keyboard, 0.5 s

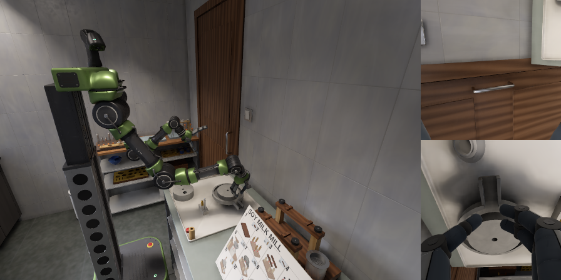R 156 686 943, -9 98 17, -90 0 -45, 23, tips 0 -21 146, 12 20 147, -12 20 147. L -55 495 1279, 94 33 9, -33 94 1, 126, tips 0 103 127, 12 -102 129, -12 -102 129. Base. Camera 805, 0 36 93, 100 1 0

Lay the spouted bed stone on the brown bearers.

R> s2 L> r1 s3 B 0 1 -0.2
